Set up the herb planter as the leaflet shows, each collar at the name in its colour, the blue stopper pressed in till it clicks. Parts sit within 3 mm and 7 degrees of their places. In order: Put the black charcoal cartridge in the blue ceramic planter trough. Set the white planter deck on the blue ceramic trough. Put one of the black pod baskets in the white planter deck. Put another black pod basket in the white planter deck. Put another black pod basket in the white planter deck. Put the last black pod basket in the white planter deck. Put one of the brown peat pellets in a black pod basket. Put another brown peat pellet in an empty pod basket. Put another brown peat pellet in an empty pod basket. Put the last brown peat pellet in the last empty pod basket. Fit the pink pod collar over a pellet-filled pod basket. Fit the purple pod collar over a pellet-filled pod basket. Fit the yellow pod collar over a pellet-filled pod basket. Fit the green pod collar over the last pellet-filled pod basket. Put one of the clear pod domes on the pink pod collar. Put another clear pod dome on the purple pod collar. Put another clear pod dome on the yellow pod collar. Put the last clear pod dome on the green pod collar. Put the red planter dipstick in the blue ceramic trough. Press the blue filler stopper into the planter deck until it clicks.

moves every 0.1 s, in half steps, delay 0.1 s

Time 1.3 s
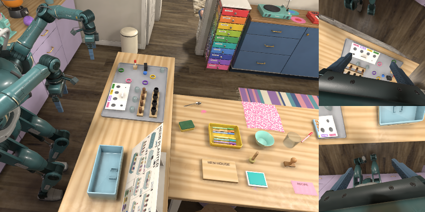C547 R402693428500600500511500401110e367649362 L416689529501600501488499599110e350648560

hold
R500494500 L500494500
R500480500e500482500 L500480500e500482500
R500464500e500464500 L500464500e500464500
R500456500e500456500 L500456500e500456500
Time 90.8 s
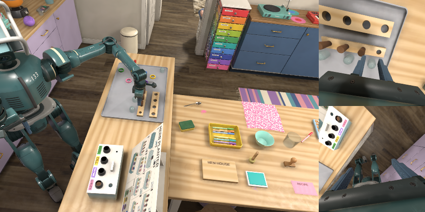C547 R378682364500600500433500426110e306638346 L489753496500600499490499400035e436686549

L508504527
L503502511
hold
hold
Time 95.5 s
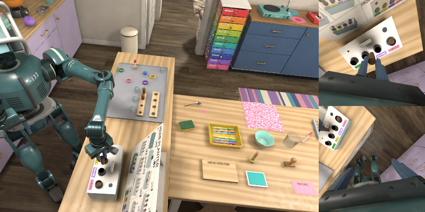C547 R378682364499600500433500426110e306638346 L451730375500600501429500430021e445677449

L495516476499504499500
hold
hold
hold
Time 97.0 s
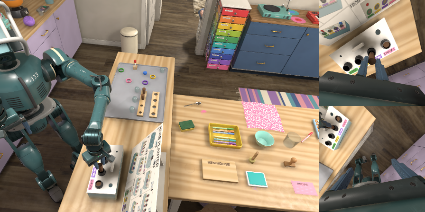C547 R378682364499600500433500426110e306638346 L450735372501600499427500431021e444680447

L500536500
L500540500
L499538499
L500530500
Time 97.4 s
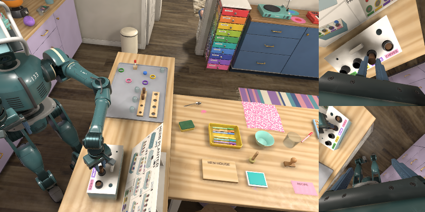C547 R378682364499600500433500426110e306638346 L450742372501600499427500431021e444683447

L500518500
L500508500
hold
L500500500
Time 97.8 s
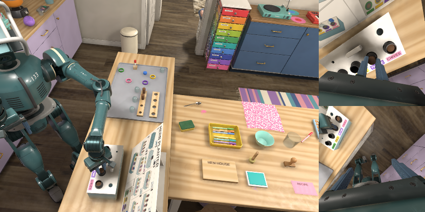C547 R378682364499600500433500426110e306638346 L450747372501600499427500431021e444686447

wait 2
L500500500499500499514
hold
L500500500500500500500
L500500500
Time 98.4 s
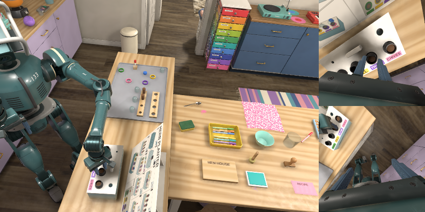C547 R378682364499600500433500426110e306638346 L450747372502600498427500431035e444686447

L502492507
L505478518501498501500
L512472538501494501500
L520480564500490500500
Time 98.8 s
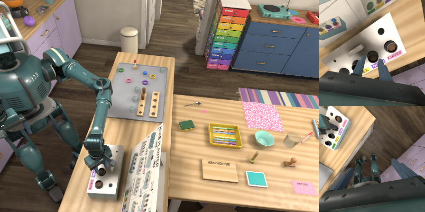C547 R378682364499600500433500426110e306638346 L451744373501600499428500431035e445684449

L525490585500488500500e545482584
L528496596501486501500
L528498599501484501500
L530500601501484501500
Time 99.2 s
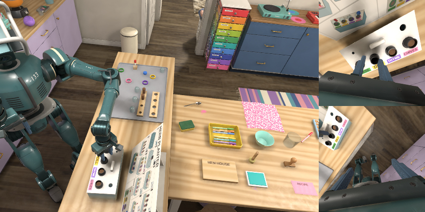C547 R378682364500600500433500426110e306638346 L456742390501600499434500425035e454681466

L531502602501486501500
L530504603501486501500
L530506601500484500500
L528510599500484500500
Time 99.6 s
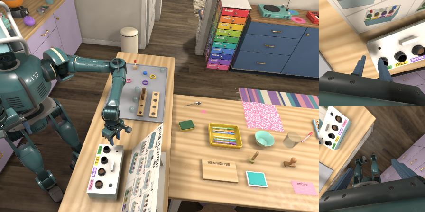C547 R378682364499600500433500426110e306638346 L463742416501600499444500417035e459681494

L528512599501486501500
L530512601501486501500
L528512599501486501500
L528512599501486501500e475500583
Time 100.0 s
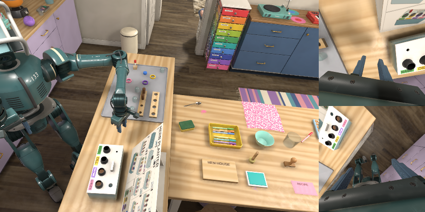C547 R378682364499600500433500426110e306638346 L468744435501600499453499412035e457683509

L528510599500486500500
L530510598500486500500
L530512601501484501500
L528510599503484500500
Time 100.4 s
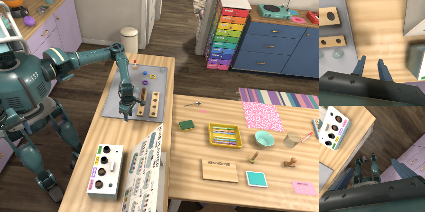C547 R378682364500600500433500426110e306638346 L474747457500600499463499407035e451684528

L530510598501486499500
L530512598500486500500
L530512601500486500500
L528512599500486500500
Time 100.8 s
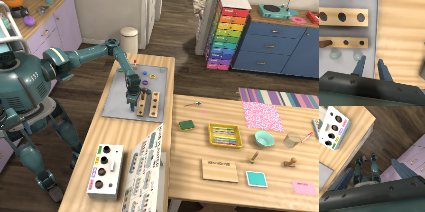C547 R378682364500600500433500426110e306638346 L481749479500600499474499403035e441685543

L528510599500484500500
L530510598501484501500
L528510591501486501500
L523508578501490499500
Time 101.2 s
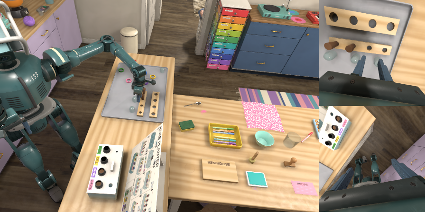C547 R378682364500600500433500426110e306638346 L487752501499600499485499401035e432686552

L518506560501492499500e479504514
L512506543500494500500e488506508
L508504527500496500500e492502503
Le496500502
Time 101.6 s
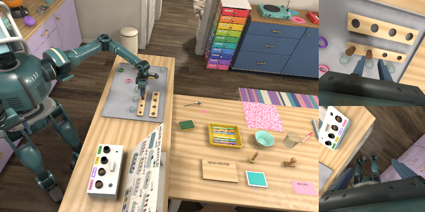C547 R378682364499600500433500426110e306638346 L491753515500600499492499400035e428686555

hold
hold
hold
hold
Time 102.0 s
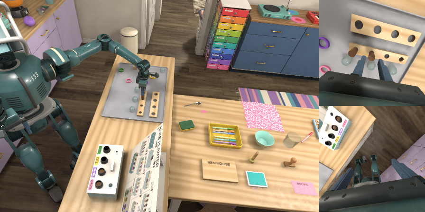C547 R378682364499600500433500426110e306638346 L491753517500600500493500400035e428686555

L499514501
L497526500
L499526499
L500520500
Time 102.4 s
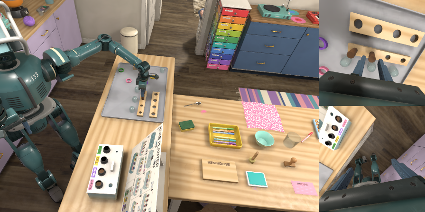C547 R378682364499600500433500426110e306638346 L491757516500600500492500400035e429686555

L500512500
hold
hold
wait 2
L500500500500500500484
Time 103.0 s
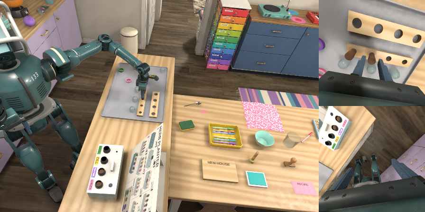C547 R378682364499600500433500426110e306638346 L491759517500600500492500400035e429686554

hold
hold
hold
L500490500
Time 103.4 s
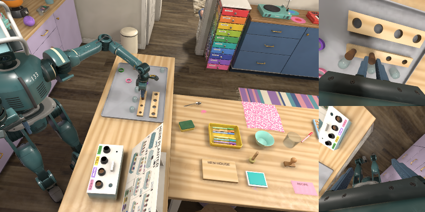C547 R378682364499600500433500426110e306638346 L491759517500600500492500400022e429686554

L500470500
L497452489500502500500
L490444472500506500500
L484448447501512501500
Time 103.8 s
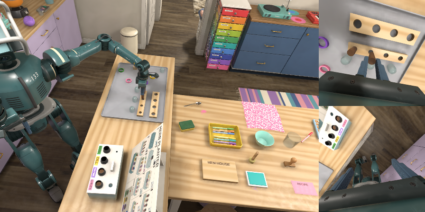C547 R378682364499600500433500426110e306638346 L490750514500600500490500400021e428686555

L475458420501518501500
L469470404500522500500
L467478399500522500500
L467482399500522500500
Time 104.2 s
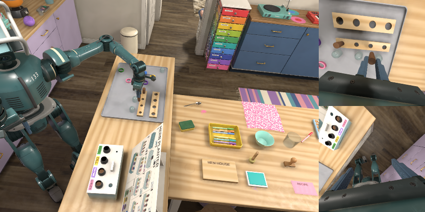C547 R378682364499600500433500426110e306638346 L484742494500600500476500403021e434685550

L466484398499522501500
L467484397499522501500
Re499500499 L469482398500522500500e547486440
L467482399500524500500
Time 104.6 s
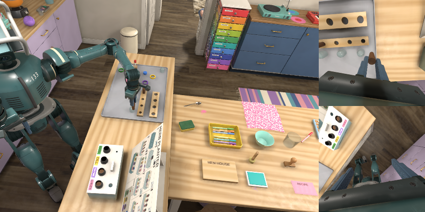C547 R378682364499600500433500426110e306638346 L477739471500600500460500409021e444684539

L466482398500524500500
L466484398500522503500
L469482398499522501500
L469482398500522500500
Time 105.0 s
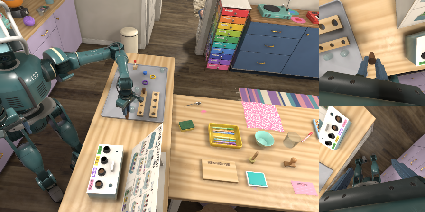C547 R378682364499600500433500426110e306638346 L471735452499600501446500416021e452682526

L466484398500524500500e527482408
L466484398499524501500e520480407
L469482398497522500500
L469484398499522499500
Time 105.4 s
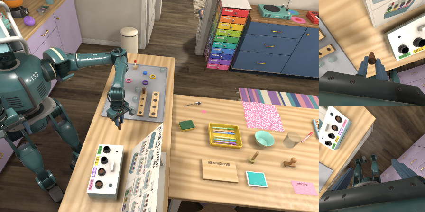C547 R378682364499600500433500426110e306638346 L463731426499600501430500428021e458678501

L467486397500522500500
L466492398499522501500
L467498399497524500500
L469506406499522499500
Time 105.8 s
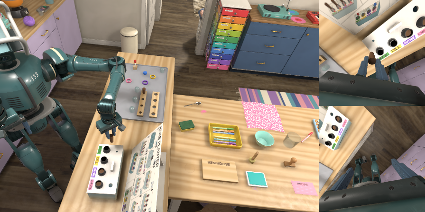C547 R378682364499600500433500426110e306638346 L456729406499600501420500440021e458677483

L474510416500518500500
L480510436500514500500
L485508454497510500500
L492506473497506500500
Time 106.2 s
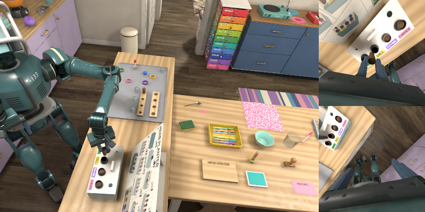C547 R378682364499600500433500426110e306638346 L451731390499600501413500451021e453677465

L498504490
hold
L500500500
hold
hold
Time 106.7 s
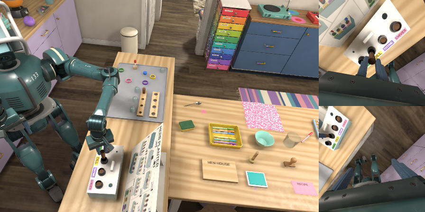C547 R378682364499600500433500426110e306638346 L450731387499600500412500452021e452678462

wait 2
L500508500499500499500
L500514500496500496500
L500514500
L500512500
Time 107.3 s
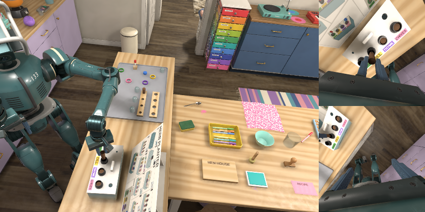C547 R378682364499600500433500426110e306638346 L450734387501600499412500452021e453679463

L501514499
L500518500
L500526500
L500534500
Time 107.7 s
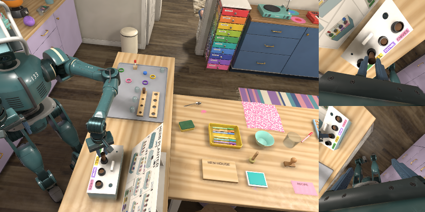C547 R378682364499600500433500426110e306638346 L450738387501600498412500452021e453681463

L500538500
L500538500
L500530500
L500518500
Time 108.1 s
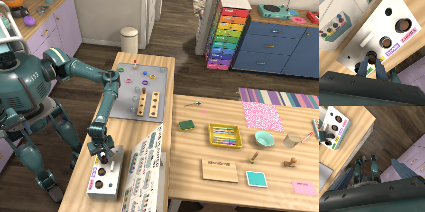C547 R378682364499600500433500426110e306638346 L450745387501600499412500452021e453684463

L500510500
hold
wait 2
L500498500500500500514
hold
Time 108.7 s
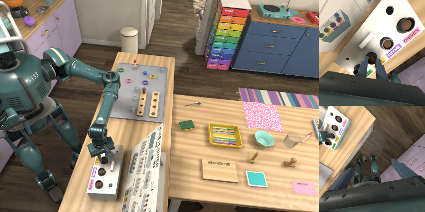C547 R378682364499600500433500426110e306638346 L450747387501600499412500452021e453685462

hold
hold
L502492507500498500500
L506478517500496500500
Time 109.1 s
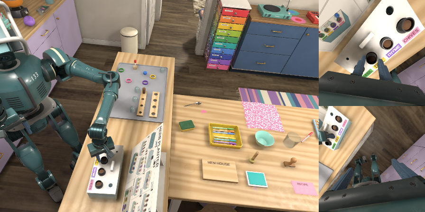C547 R378682364499600500433500426110e306638346 L450746387501600499412500452035e453685463

L513474536500490500500
L520482561500484500500e519482556
L525492582500480500500
L527496595501476501500
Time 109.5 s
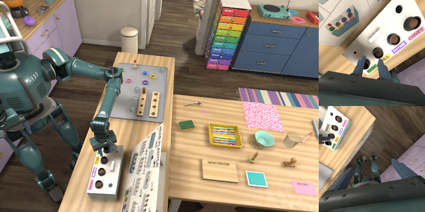C547 R378682364499600500433500426110e306638346 L453742395501600498416500446035e456682471

L530498601501474501500
L530502601501476501500
L530506601501476501500
L530510601503474500500
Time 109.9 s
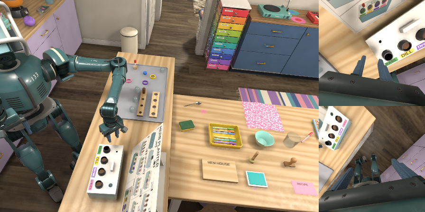C547 R378682364500600500433500426110e306638346 L460742419501600499429500430035e459682498

L530512601503474500500
L530510601500476500500
L530510601500476500500e474500590
L528510599501474501500
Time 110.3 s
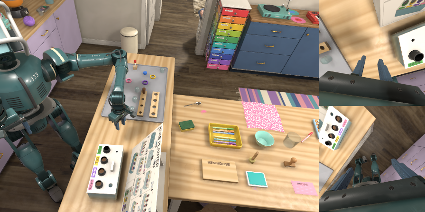C547 R378682364499600500433500426110e306638346 L466744442501600499444500417035e455683519

L530510598501474501500
L531510599501476501500
L530510601501476499500
L530510601501476499500
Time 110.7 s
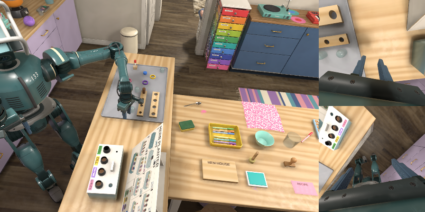C547 R378682364499600500433500426110e306638346 L473747464501600500461500408035e446685536

L528510599501476501500
L530510601501474501500
L531510599500474500500
L530510598500474500500
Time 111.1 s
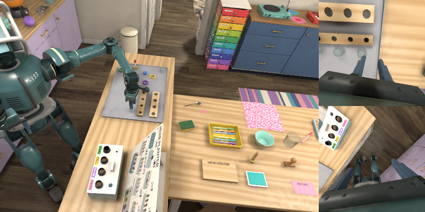C547 R378682364499600500433500426110e306638346 L478749483500600500477500403035e438685546

L530510598500476500500
L531510599500476500500e462504530
L530510601501474501500e466506523
L530510598503474500500e471504520
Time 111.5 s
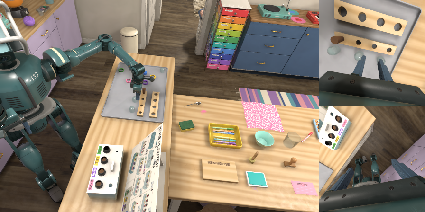C547 R378682364500600500433500426110e306638346 L485751505500600500496500400035e429686554

L528508591501478499500e477500514
L525508580500482500500e483502509
L518506563500484500500
L513504545500488500500
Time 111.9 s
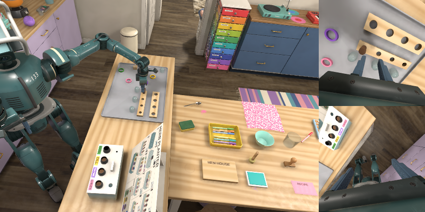C547 R378682364500600500433500426110e306638346 L491753527500600500514500401035e424686558

L507502525501494499500
L502502510
hold
L500500500
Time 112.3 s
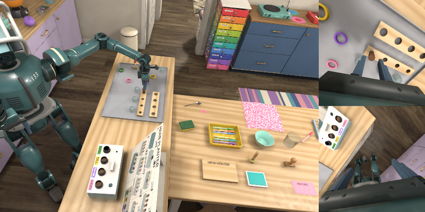C547 R378682364499600500433500426110e306638346 L492754532500600500518500402035e423686558

hold
hold
L500514500499498501500
L499526499
L500526500
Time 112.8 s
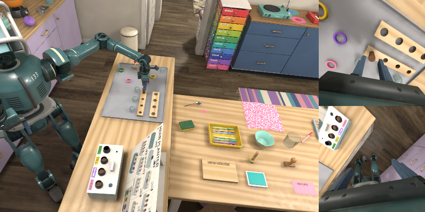C547 R378682364499600500433500426110e306638346 L492756532500600500519500402035e424686558

L500520500
L500512500
L500504500
hold
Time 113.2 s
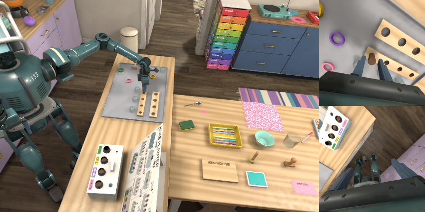C547 R378682364499600500433500426110e306638346 L492759532500600500519500402035e424686558

hold
hold
L500500500500500500484
hold
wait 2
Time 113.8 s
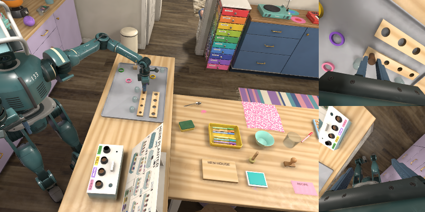C547 R378682364499600500433500426110e306638346 L492759532500600500519500402022e424686558

L500488500
L499470499
L495456487500504500500
L490450469500510500500
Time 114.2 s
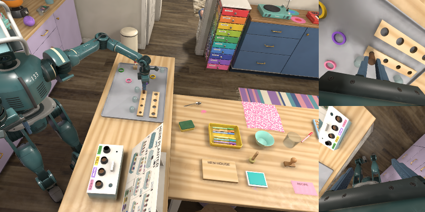C547 R378682364499600500433500426110e306638346 L492755532500600500519500402021e424686558

L484450447501516501500
L476456423501522501500
L469466406500526500500
L466476401500528500500
